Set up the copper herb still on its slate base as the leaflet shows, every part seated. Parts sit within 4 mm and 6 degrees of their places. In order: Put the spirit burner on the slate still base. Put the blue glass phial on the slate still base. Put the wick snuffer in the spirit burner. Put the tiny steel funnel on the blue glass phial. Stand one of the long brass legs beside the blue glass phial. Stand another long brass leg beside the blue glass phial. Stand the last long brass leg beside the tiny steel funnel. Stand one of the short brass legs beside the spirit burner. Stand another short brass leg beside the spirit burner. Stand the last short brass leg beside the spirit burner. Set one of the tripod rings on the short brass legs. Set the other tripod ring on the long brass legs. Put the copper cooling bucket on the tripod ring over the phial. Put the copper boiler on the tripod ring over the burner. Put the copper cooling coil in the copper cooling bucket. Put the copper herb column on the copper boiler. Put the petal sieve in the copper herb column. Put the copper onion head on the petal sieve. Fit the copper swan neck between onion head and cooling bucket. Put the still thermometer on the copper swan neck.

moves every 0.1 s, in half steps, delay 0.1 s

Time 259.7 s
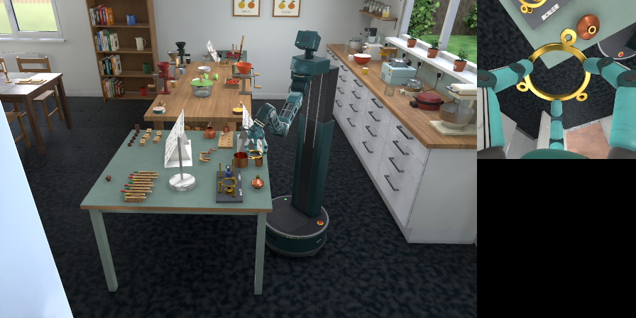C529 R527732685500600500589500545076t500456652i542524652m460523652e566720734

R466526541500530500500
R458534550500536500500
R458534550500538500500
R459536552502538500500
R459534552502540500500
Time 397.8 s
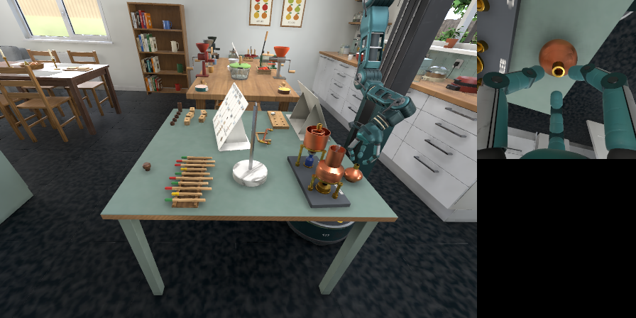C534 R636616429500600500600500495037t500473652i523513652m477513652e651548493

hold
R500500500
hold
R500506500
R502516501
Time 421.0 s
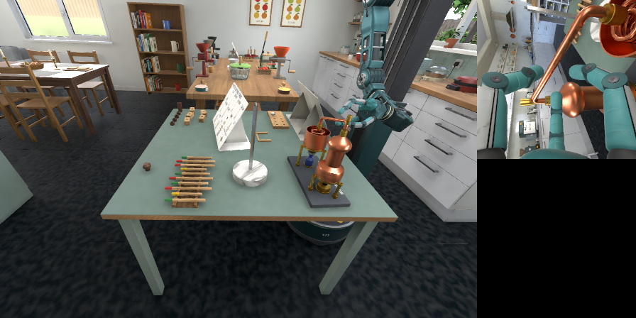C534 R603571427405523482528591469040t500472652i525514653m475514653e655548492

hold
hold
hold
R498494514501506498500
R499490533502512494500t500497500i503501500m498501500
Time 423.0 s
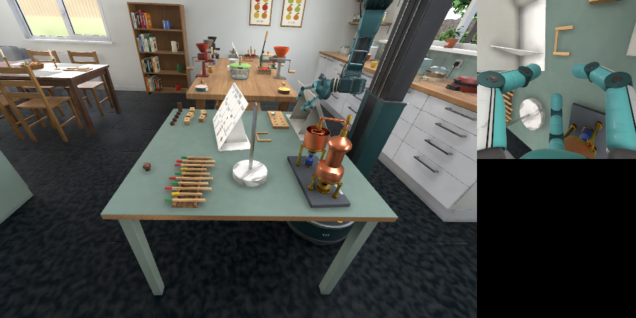C534 R582583504448576540570564469048t500468652i528516653m472516653e654554534

R460540599507518469500
R462542600503520468500
R464544602498522468500
R466544603495524472500
R468546603492524475500
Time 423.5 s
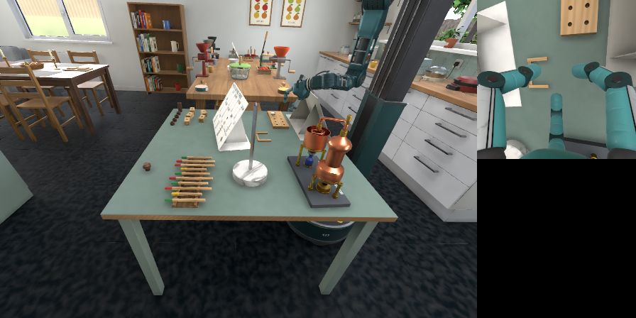C534 R574595532483587546579540454048t500468652i528516653m472516653e656554529

R472548602489526480500
R474550603485526486500
R478552604482526489500
R480554604481526493500
R483552607480528499500
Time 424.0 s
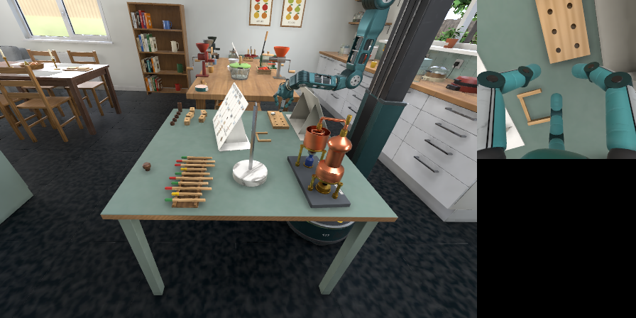C534 R569607556502593535571523434048t500468652i528516653m472516653e646555526

R485550608478528504500
R491546609477526508500
R494542612476526510500
R498536613478524513500
R502532615478522511500
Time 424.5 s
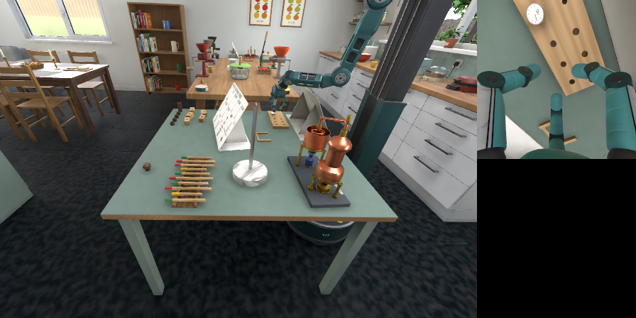C534 R568619586502599512552510415048t500468652i528516653m472516653e635553533

R505530603479516507500
R505530588482510503500
R504526559487506501500
R504520532494504500500
R503510511
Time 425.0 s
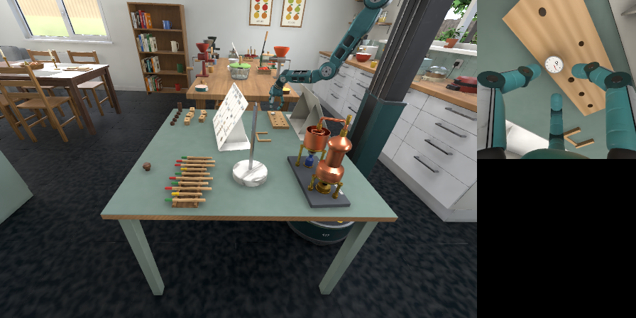C534 R569626601500600500545500411048t500468652i528516653m472516653e625549546

hold
hold
hold
R498512501500498500500
R497524503
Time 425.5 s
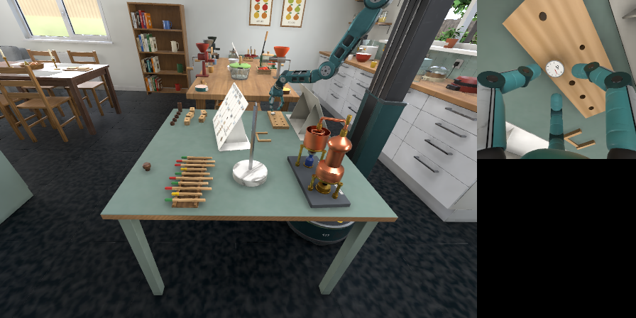C534 R569627602500600500545500411048t500468652i528516653m472516653e625548546

R497534503
R498538501t500502500i498499500m502499500
R498534499t500503499i495497498m505497498
R500526500t500511496i485491494m515491494
R499514502t500502500i497498499m503498499
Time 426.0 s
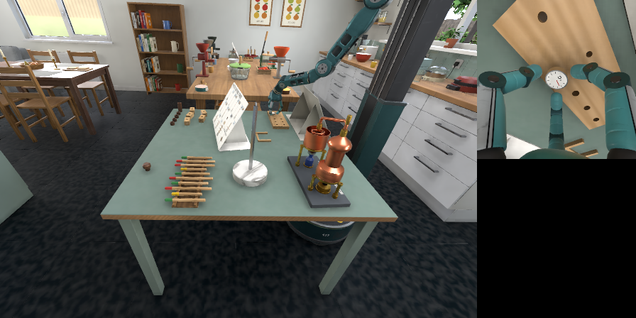C534 R568635602500600500546500411037t500472651i522513651m478513651e621546550

Rt500508498i491495497m509495497
Rt500495502i507504503m492505503
Rt500499502i505503503m497502503
Rt500500501i499499500m501499500
Rt500513495i482490492m517490492
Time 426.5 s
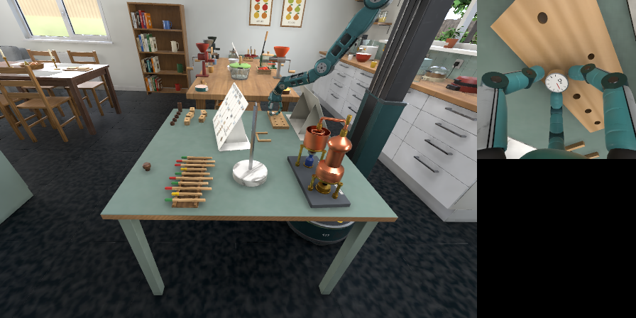C534 R568636602500600500546500411037t500473652i524514652m477513652e621546550

Rt500523489i470483483m529483483
Rt500498501i503502501m496502502
Rt500505499i491495497m507496498
Rt500515493i479488488m519489489
R500500500t500523488i470483480m529484480
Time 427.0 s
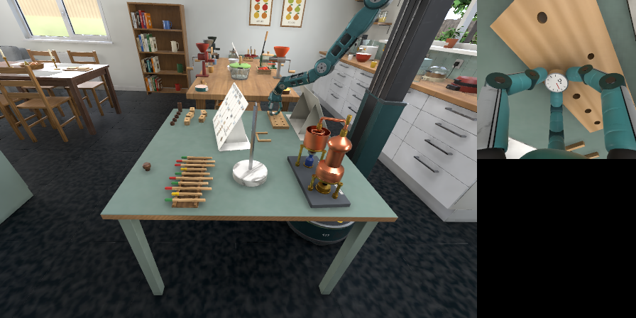C534 R568636602500600500546500411027t500478651i520511651m482510651e621546550

Rm527484481
hold
Rm526485482
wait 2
R500492500
R500484500
R498470493
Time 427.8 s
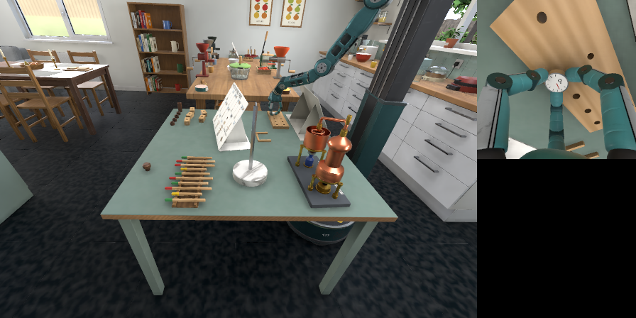C534 R568635602500600500546500411025t500479650i519511651m483510650e622546549

R493458481
R483448462500498500500
R475442441
R468438427
R465438418498498499500
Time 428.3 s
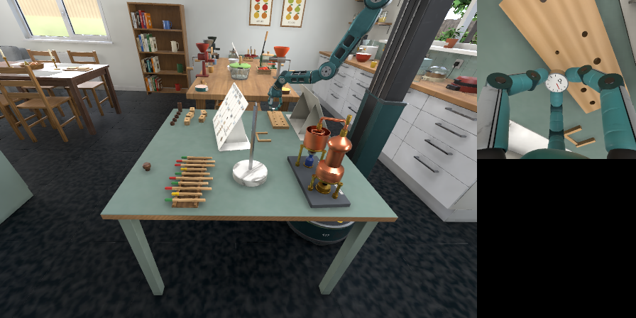C534 R563621591500600501546501411025t500479650i519511651m483510650e626550541

R463438415
R461438415498498499500
R461438415
R461438415
R461436415498498499500
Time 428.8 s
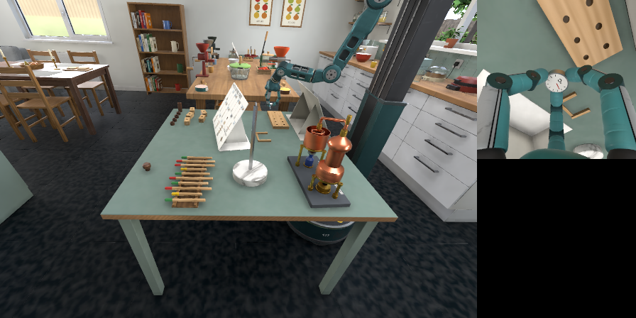C534 R554605570500600500548501412025t500479650i519511651m483510650e625551534

R459436414
R461436415
R461436415500498500500
R461436415
R461436415498498499500
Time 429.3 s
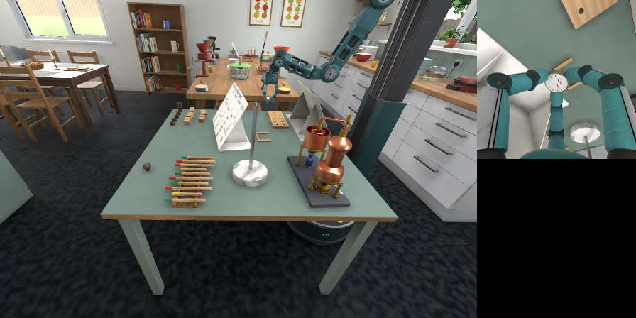C534 R545590550499600501549501413025t500479650i519511651m483510650e617548528

R461436415
R463438415498498499500
R463438415
R463438415501498498500
R461436415
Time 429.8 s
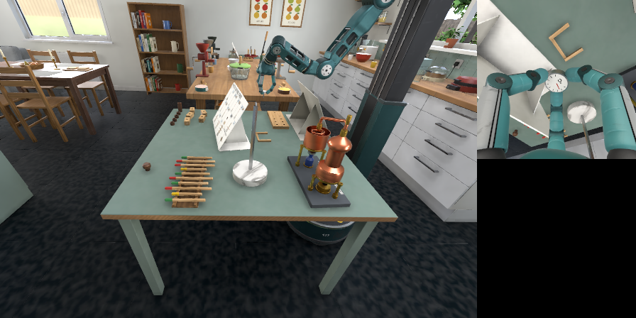C534 R534573526500600500550500413025t500479650i519511651m483510650e604541519

R461436415500498500500
R461436415
R463436415498498499500
R463434415498498499500
R463436415
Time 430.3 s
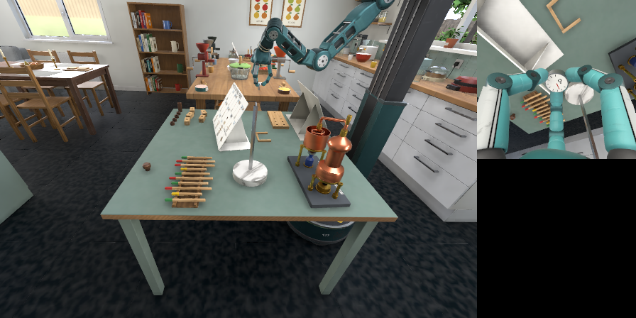C534 R525556504500600500551500414025t500479650i519511651m483510650e590527507

R463436415500498500500
R463436415
R462438419498498501500
R466444426498498501500
R476456444
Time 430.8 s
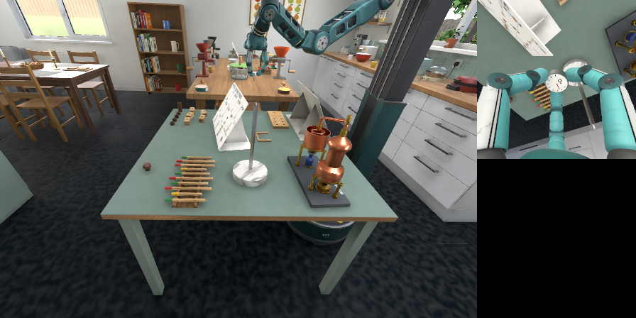C534 R516542485500600500553500415025t500479650i519511651m483510650e580507494

R485470465t500521489m527486482
R492486483m527486482
Rm527486482
Rm527486482
Rm527486482
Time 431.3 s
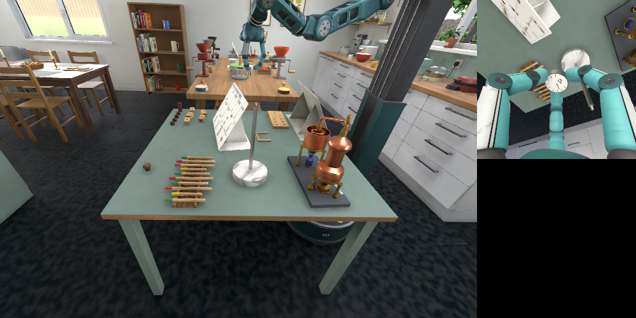C534 R513537478500600500553500415025t500479650i519511651m483510650e579500491

Rm527486482 B500500499
Rm527486482 B499500493
Rm527486482 B498500480
Rm527486482 B497500465
R501498504m527486482 B496500451
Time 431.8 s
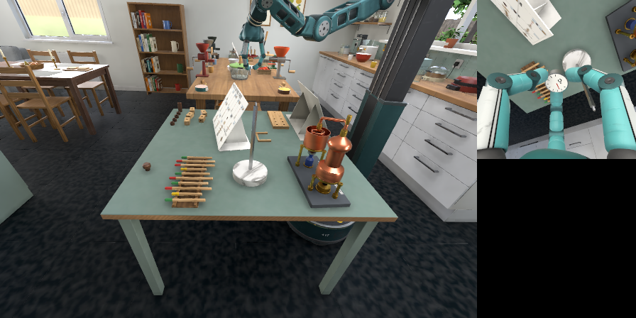C534 R512537483500600500550500413025t500479650i519511651m483510650e578501495

R500498506500500500500i471483480m527486482 B494500440
R500500506m527486482 B493500430
Rm527486482 B493500424
Rm527486482 B493501421
R500498500m527486482 B492501421
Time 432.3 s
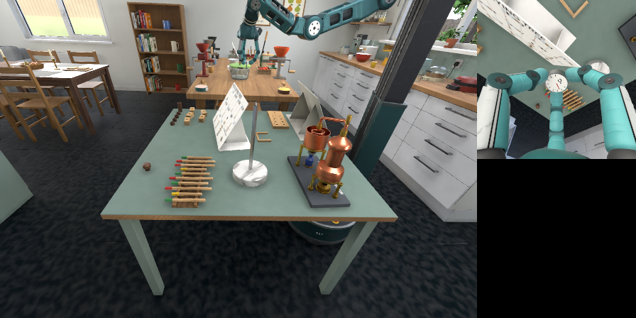C534 R511537525500600500526500403025t500479650i519511651m483510650e577501518

Rm527486482 B492500423
Rm527486482 B493500429
Rm527486482 B494500437
Rm527487482 B495500448
R499500498m527487482 B496500461
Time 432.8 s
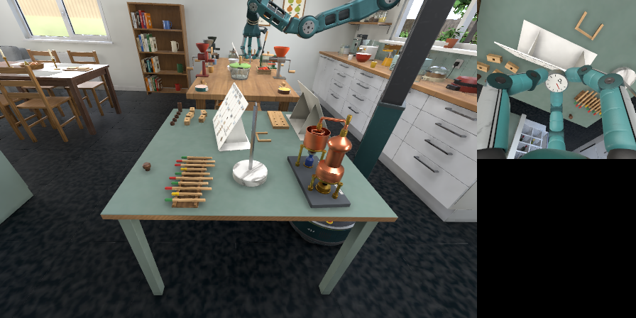C534 R519537563500600500502500400025t500479650i519511651m483510650e582501540

Rm527487482 B498500476
R497500495m527487482 B498500490
R497500495m527487482 B494500497
Rt500521490m527487482 B484500496
Rm527487482 B472500491
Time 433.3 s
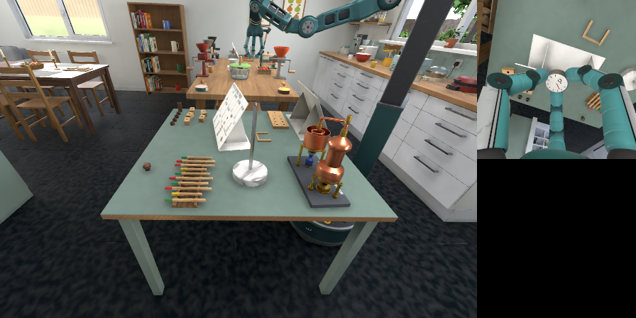C534 R522537568500600500498500400025t500479650i519511651m483510650e585500542

Rm527487482 B461501486
Rm527487482 B451501483
Rm527487482 B443501481
Rm527487482 B436501479
R501500498m527487482 B432502476
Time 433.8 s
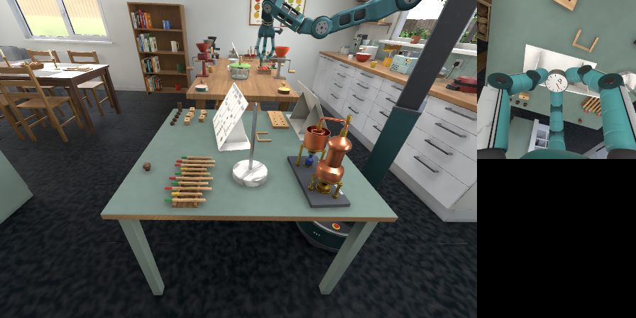C534 R545537560500600500492500400025t500479651i519511651m483510650e605500530

Rm527487482 B429502475
Rm527487482 B429502477
Rm527487482 B430501478
Rm527487482 B433501478
Rm527487482 B438501479
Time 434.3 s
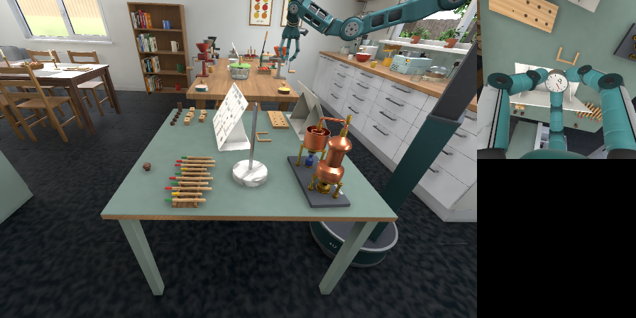C534 R573537547499600500484500401025t500479651i519511651m483510650e633500512

Rm527487482 B445501480
Rm527487482 B454501484
Rm527487482 B464501487
Rm527487482 B475501492
Rm527487482 B486500497
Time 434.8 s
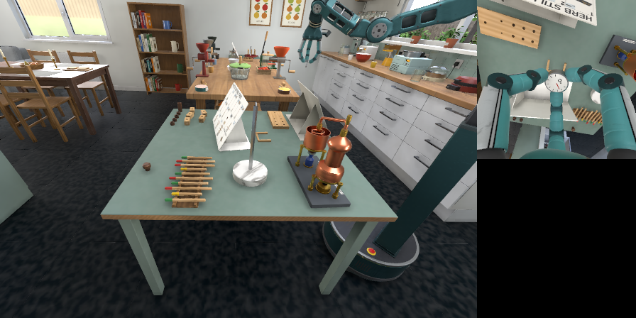C534 R593536537499600500478500402025t500479651i519511651m483510650e649501500

Rm527487482 B495500503
Rm527487482 B498500511
Rm527487482 B498500522
R499500498m527487482 B495500535
Rm527487482 B494500546
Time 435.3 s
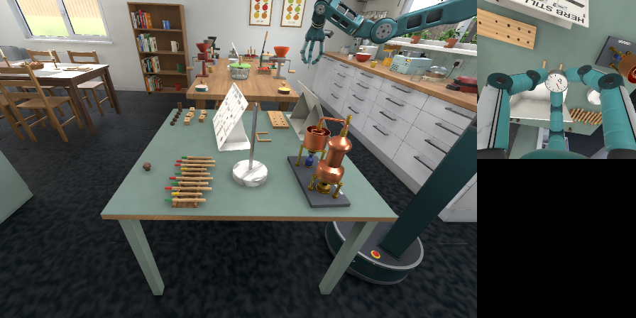C534 R590537529500600500483499401025t500479651i519511651m483510650e648500493

R503496490m527487482 B492500556
Rm527487482 B491500565
R499500498501498498500m527487482 B489500573
Rm527487482 B489500579
Rm527487482 B488499582
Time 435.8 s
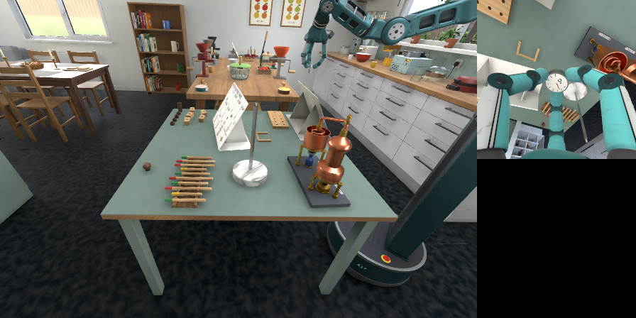C534 R582537493500600500504500400025t500479651i519511651m483510650e645500468

Rm528487482 B488499584
Rm528487482 B488499585
R502498499m528487482 B488499583
R500500500499500502500m527487482 B488499579
R499500502m527488482 B489500572
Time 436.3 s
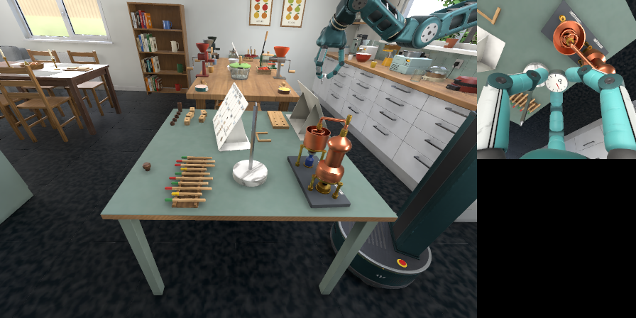C534 R583537442500600500533500406025t500479651i519511651m483510650e651500437

Rm528488482 B491500565
Rm528488482 B492500556
R499500504m528488482 B493500546
R499500504m528488482 B495500534
Rm528488482 B497500523
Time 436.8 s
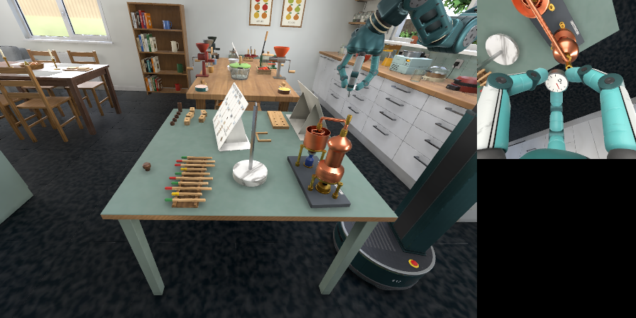C534 R593537407500600500552500415025t500479651i519511651m483510650e659501418

R499500504m528488482
R498500506m528488482
Rm528488482
Rm528488482
R500500500500502500500m528488482
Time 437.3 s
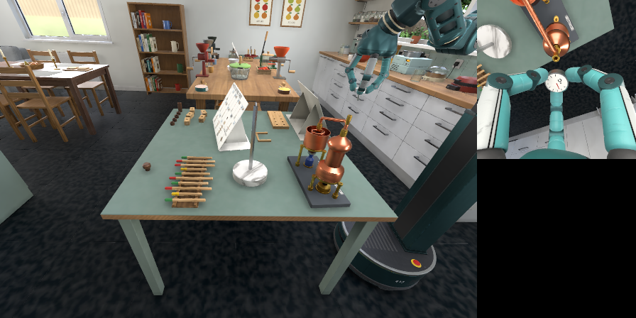C534 R594537404500600500554500416025t500479651i519511651m483510650e660501417

Rm528488482
Rm528488482
Rm528488482
Rm528488482
Rm528488482
